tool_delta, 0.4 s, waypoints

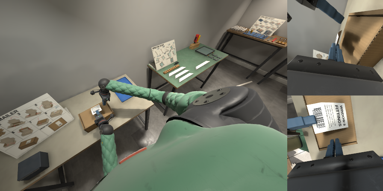R -343 703 458, -27 94 -21, -60 0 80, 4. L -374 701 374, -60 18 78, 10 98 -14, 0. Base. Camera 845, 0 79 62, 100 0 0

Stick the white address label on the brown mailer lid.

R506498502500500499503 L500518499500500500499 B500500500
